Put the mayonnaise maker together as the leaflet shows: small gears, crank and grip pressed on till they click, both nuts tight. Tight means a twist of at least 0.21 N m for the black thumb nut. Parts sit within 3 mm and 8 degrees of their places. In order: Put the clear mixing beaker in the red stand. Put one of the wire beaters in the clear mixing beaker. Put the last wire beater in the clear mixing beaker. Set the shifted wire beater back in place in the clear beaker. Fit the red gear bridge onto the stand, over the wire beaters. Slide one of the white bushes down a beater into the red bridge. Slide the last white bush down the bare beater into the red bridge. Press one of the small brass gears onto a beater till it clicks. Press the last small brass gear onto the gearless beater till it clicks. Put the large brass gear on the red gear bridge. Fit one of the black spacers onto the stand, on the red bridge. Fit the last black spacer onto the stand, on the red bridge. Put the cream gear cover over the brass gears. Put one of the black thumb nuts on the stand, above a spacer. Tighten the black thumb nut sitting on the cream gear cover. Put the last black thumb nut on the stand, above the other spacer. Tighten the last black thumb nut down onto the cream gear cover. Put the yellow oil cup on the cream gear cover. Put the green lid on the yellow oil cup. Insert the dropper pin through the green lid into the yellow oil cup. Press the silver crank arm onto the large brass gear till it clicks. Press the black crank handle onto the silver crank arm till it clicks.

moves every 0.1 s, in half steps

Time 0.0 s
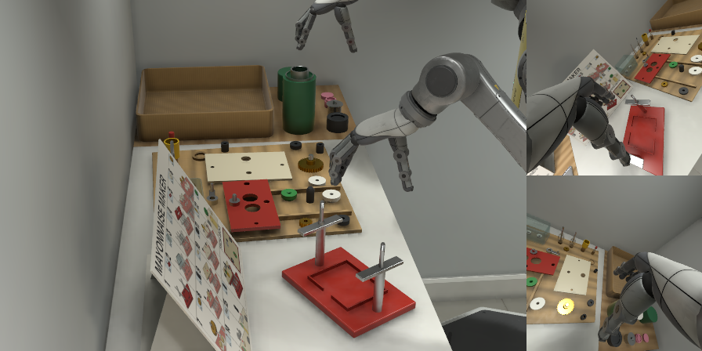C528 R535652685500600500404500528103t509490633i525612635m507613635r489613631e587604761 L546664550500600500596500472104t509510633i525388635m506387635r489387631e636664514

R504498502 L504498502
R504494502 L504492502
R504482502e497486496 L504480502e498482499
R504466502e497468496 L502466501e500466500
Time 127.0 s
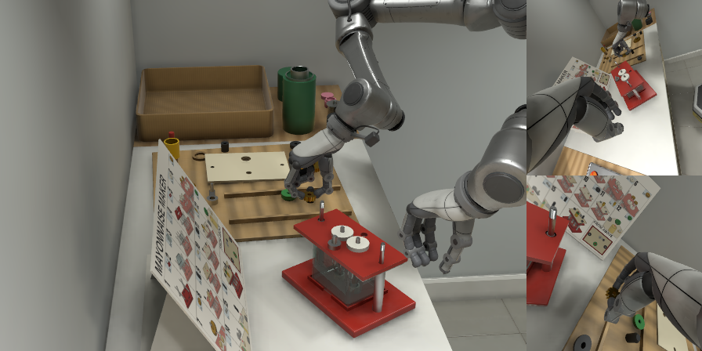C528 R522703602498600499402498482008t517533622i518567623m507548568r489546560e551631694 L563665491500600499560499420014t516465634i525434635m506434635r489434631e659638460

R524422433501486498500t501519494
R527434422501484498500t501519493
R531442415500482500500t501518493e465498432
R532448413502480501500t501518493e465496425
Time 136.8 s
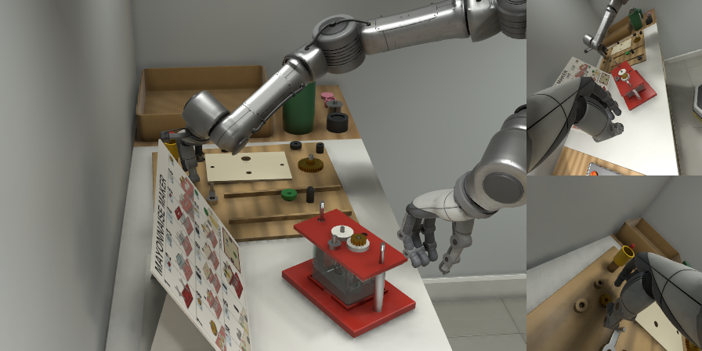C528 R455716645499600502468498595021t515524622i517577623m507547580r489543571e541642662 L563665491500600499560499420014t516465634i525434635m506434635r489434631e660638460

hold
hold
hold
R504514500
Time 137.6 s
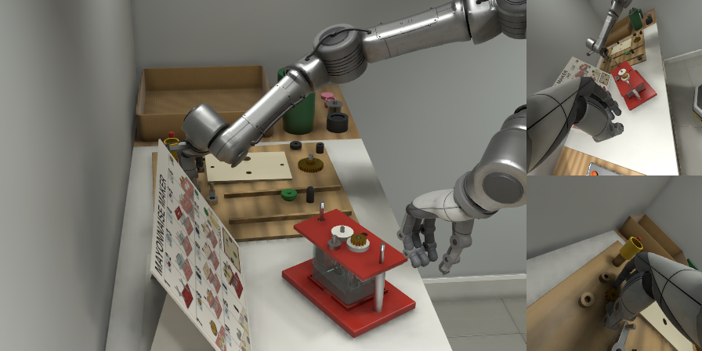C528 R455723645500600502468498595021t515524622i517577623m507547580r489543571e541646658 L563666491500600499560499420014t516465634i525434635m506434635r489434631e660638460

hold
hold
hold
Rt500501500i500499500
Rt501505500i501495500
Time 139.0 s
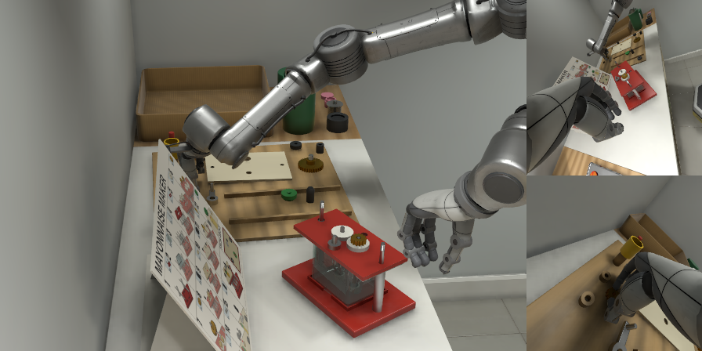C528 R455724645500600502468498595008t517533622i518567623m507547577r489543569e542646658 L563665491500600499560499420014t516465634i525434635m506434635r489434631e660638460

Rt502519493i504482491m500500497r500500497
Rt502519493m500500497r500500497
Rt502519493i503482492m500500497r500500497
Rt502519493m500500497r500501497
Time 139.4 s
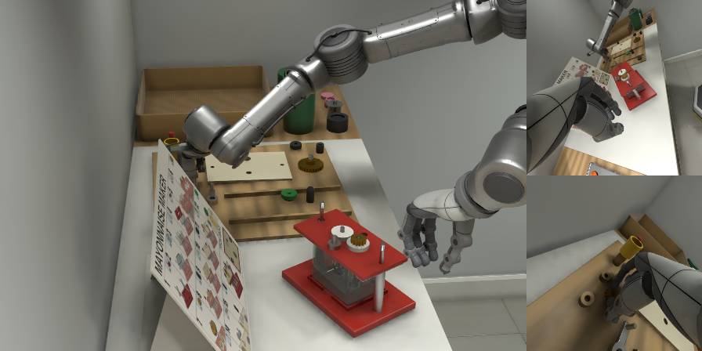C528 R455723645500600502468498595007t517533622i520567623m507547573r489543565e541646658 L563665491500600499560499420014t516465634i525434635m506434635r489434631e660638460

R504494500t502519493m500500497r500501497
R508476497t502519493m500500497r500501497
R514454491500494500500t502519493m500500497r500501497
R530442468500482500500t502518493m500501498e498464542
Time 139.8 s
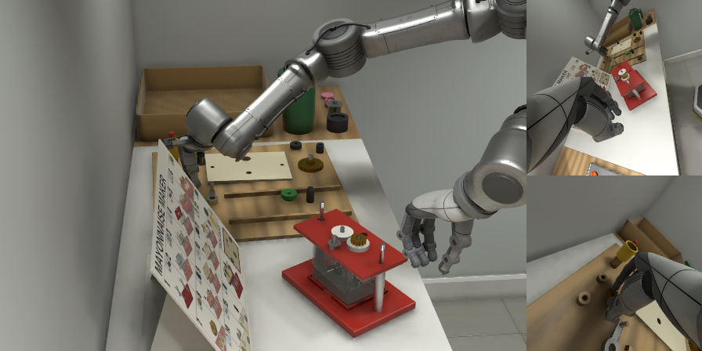C528 R457718643499600502465498594007t517534622i518567624m507547569r489545561e541644661 L563666491500600499560499420014t516465634i525434635m506434635r489434631e660638460

R549442449500470500500t502518493i504482490m500501498r500501499e500460552
R560450437498464499500t502518493m500501499r500502499
R562460433499462497500t502518494
R560466432499460497500t502518493i500481489
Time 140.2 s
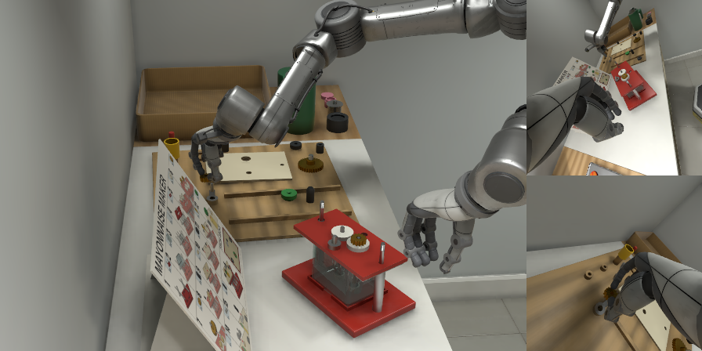C528 R467709632499600502445498583007t517534622i523567624m507548568r489547560e542637673 L563665491500600499560500420014t516465634i525434635m506434635r489434631e660638460

R560468432499460497500t502517493
R563468431499460497500t502517493e501482512
R562468433498460499500e500482509
R561470430498460499500e500488504
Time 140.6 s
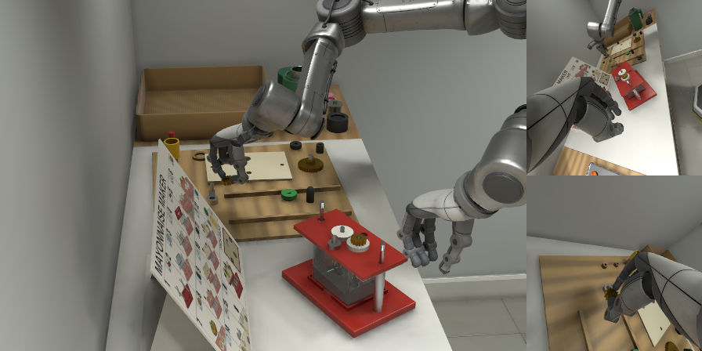C528 R481702616498600501421498561008t517534622i518567624m507548568r489547560e543633677 L563665491500600499560499420014t516465634i525434635m506434635r489434631e659638460

R561470430499460497500e496488495
R561470430499460497500t503518493i504482490
R560470432500460500500
R562470433500460500500
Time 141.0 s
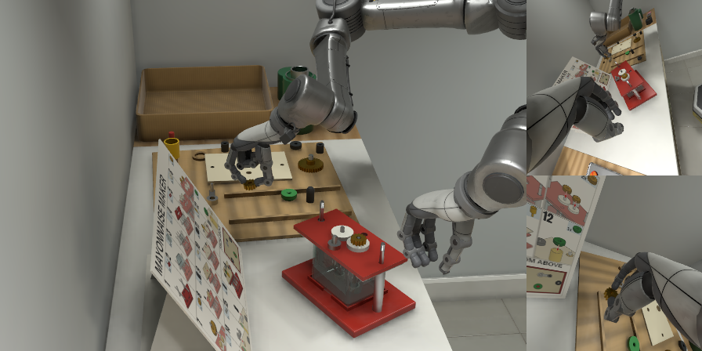C528 R492697603498600501408498539007t517534622i521567624m507548568r489547560e543630677 L563666491500600499560499420014t516465634i525434635m506434635r489434631e659638460

R562468433499460497500
R561468430499460497500e491488482
R561470430498460499500
R560470432500460500500
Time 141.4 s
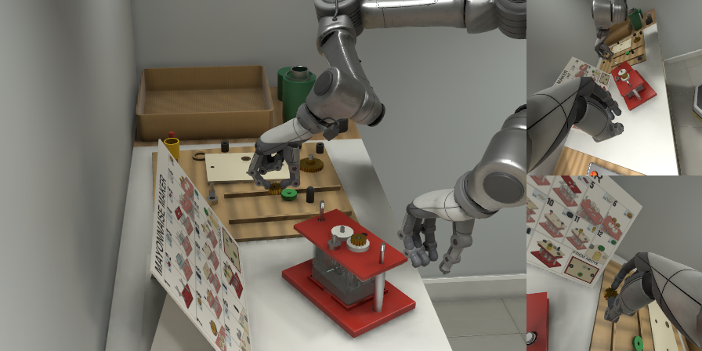C528 R506690587498600500400498507007t517534622i521567624m507548568r489547560e541628674 L563665491500600499560499420014t516465634i525434635m506434635r489434631e659638460

R561470435500460500500
R560470432498460499500
R560470432498460499500e489492465
R559470434500460500500e488488462
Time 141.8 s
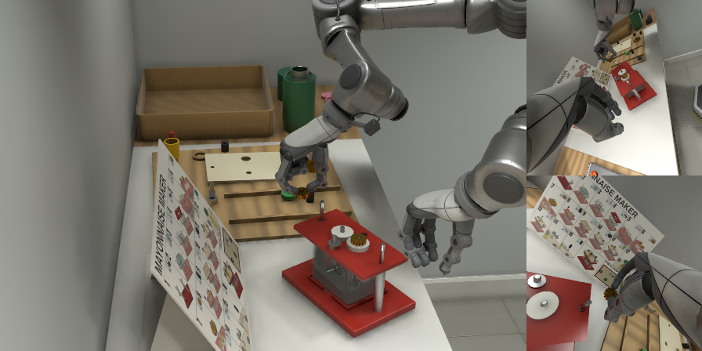C528 R518684573497600500402497478007t517534622i521567624m507548568r489547560e539628669 L563665491500600499560499420014t516465634i525434635m506434635r489434631e659638460

R561472435500460500500e489492460
R562478433498460499500e491500457
R558488436498462499500e493508458
R551512446500466500500e495518461
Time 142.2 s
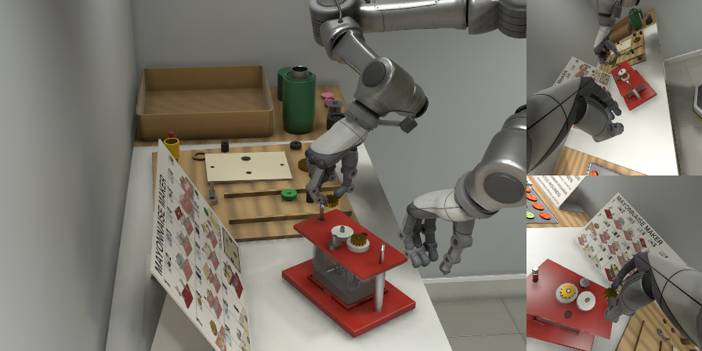C528 R529681560497600500411497454007t517534622i521567624m507548568r489547560e537627661 L563665491500600499560499420014t516465634i525434635m506434635r489434631e659638460

R540534458500474500500e499528468
R524542476498486499500e502530479
R508538493
R502524501
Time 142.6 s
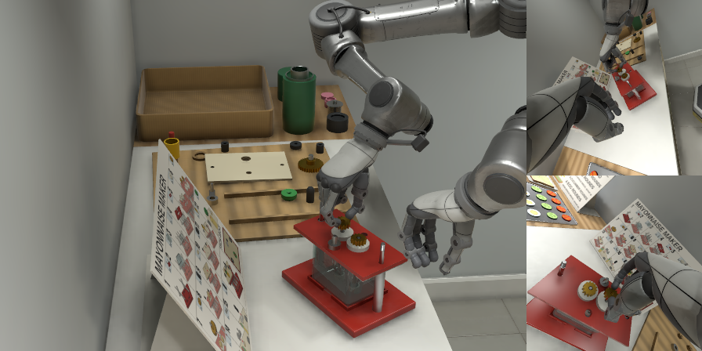C528 R534688554497600499417498444007t517534622i521567624m507548568r489547560e538632657 L563666491500600500560500420014t516465634i525434635m506434635r489434631e659638460

R503508504500500500500
hold
Rt505517494i501481489
Rt505517494
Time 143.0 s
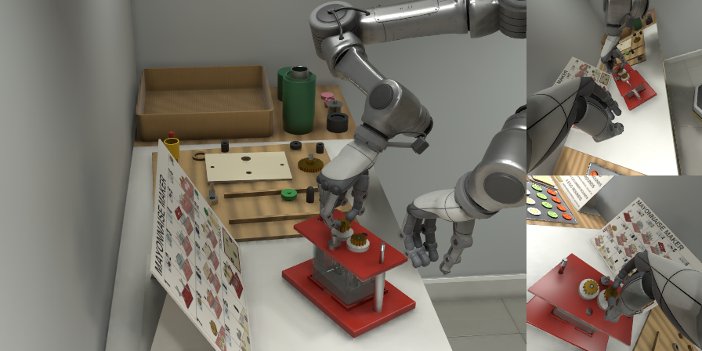C528 R534690554498600499418498443007t517534622i520567624m507548568r489547560e538633657 L563665491500600499560500420014t516465634i525434635m506434635r489434631e659638460

Rt505518493
R499498502t505518494
Rt505518493
R501498503t505518493
Rt505518493i503482490
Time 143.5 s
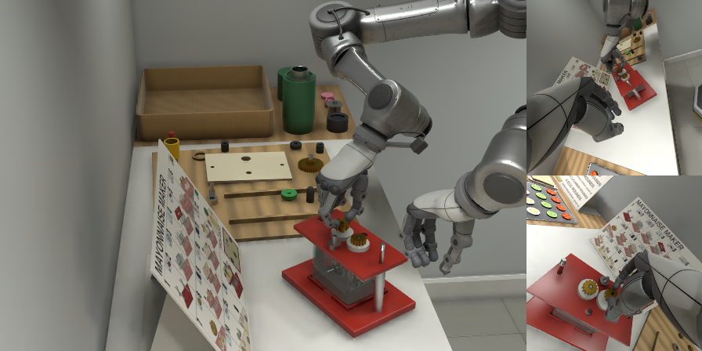C528 R534690554498600499417498444007t517534622i519567624m507548568r489547560e538633657 L563665491500600499560500420014t516465634i525434635m506434635r489434631e659638460

Rt505518493
R502498501t505518493
R502498501496500500500t506527488i505474483r500499501
R503498504491500500500t507531485i507470480
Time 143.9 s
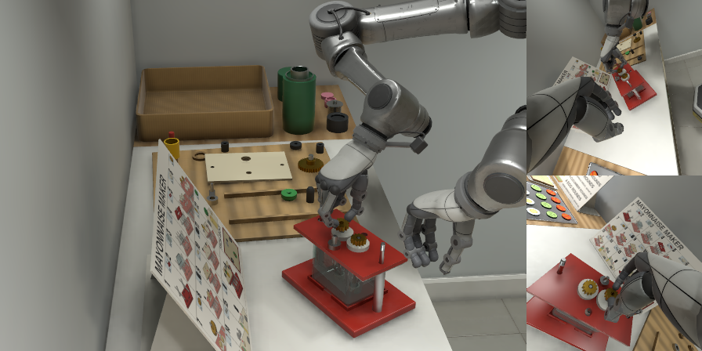C528 R534690554498600498417497444007t517534622i519567624m507548568r489547560e538633658 L563665491500600500560500420014t516465634i525434635m506434635r489434631e659638460

R505500507486500502500t507533484i507468478
R505500507481500501500r500500499
R505502507484500501500
R504504505489500499500t507530486i507470481
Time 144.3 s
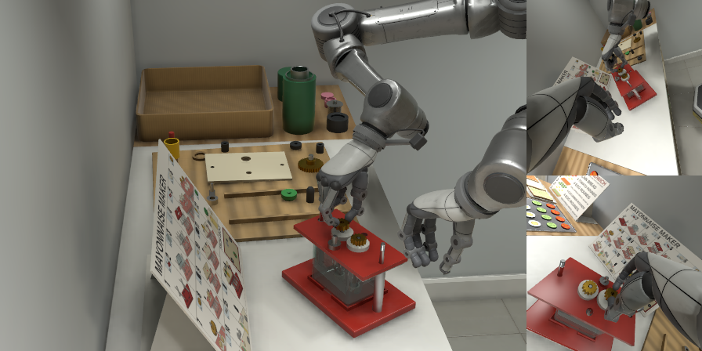C528 R534690555497599487417490444007t517535622i518567624m507548568r489546560e540637664 L563665491500600500560500420014t516465634i525434635m506434635r489434631e659638460

R504504502t506525489i506474484m500501499r500501499
R502506501497500501500t506520492i505479488m500501498
R502508501t505515494i503483491
R502508501t505515494
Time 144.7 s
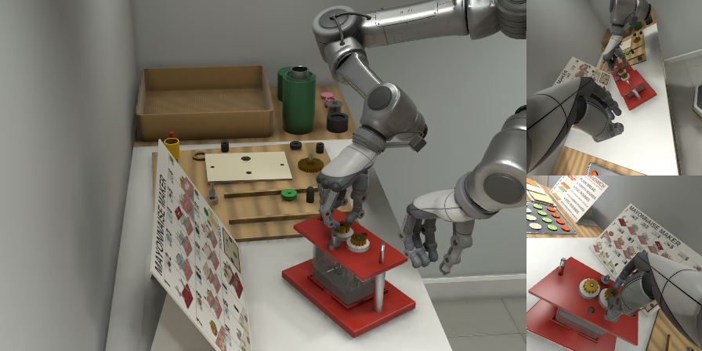C528 R534692555497599485418489445008t517534623i518567624m507549566r489547559e541639665 L563666491500600500560500420014t516465634i525434635m506434635r489434631e659638460

R502506501t505515494m500499501
Rt505515494r500500501
Rt506517493i504481490
Rt506521492i505478488
